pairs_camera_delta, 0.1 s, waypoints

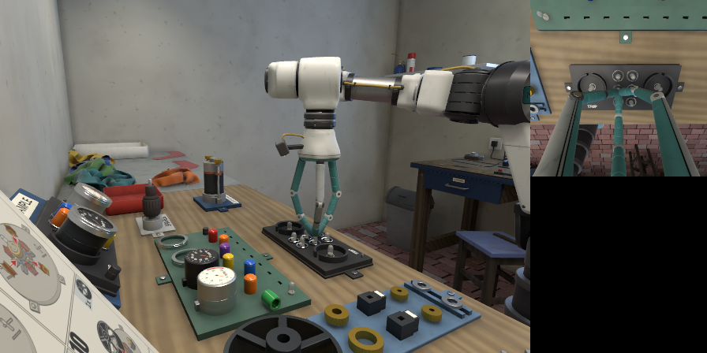R 100 107 640, -1 98 20, 4 -20 98, 0, tips 0 -5 199, 5 3 200, -5 3 200. Camera 1126, 1 -98 -20

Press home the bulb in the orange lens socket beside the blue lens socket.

position x=-23 y=-3 z=-13 rotation rx=-0.2 ry=+0.0 rz=-0.1 thumb thumb_x=+0 thumb_y=+6 thumb_z=-2 index index_x=-9 index_y=-5 index_z=-4 middle middle_x=+9 middle_y=-5 middle_z=-3
